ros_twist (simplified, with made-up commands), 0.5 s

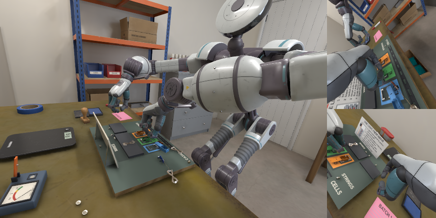R 679 -234 72, 0 0 -100, 91 42 0, 3, tips 24 41 133, 27 75 136, 9 54 93. L 632 -5 36, 26 0 -97, -11 99 -3, 0, tips 24 -45 133, 27 -70 135, 8 -56 78. Base. Camera 918 526 357, -53 -79 -31, -84 53 9

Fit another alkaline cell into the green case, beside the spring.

right_twist: {linear: {x: 0.000, y: 0.000, z: 0.000}, angular: {x: 0.00, y: 0.00, z: 0.00}}
right_gripper: {position: 0.003}
right_thumb: {thumb_x: 0.000, thumb_y: 0.000, thumb_z: 0.000}
right_index: {index_x: 0.000, index_y: 0.000, index_z: 0.000}
right_middle: {middle_x: 0.000, middle_y: 0.000, middle_z: 0.000}
left_twist: {linear: {x: 0.002, y: 0.000, z: -0.004}, angular: {x: 0.00, y: 0.72, z: 0.06}}
left_gripper: {position: 0.000}
left_thumb: {thumb_x: 0.000, thumb_y: 0.000, thumb_z: 0.000}
left_index: {index_x: 0.000, index_y: 0.000, index_z: 0.000}
left_middle: {middle_x: 0.000, middle_y: 0.000, middle_z: 0.000}
cmd_vel: {linear: {x: 0.000, y: 0.000}, angular: {z: 0.000}}
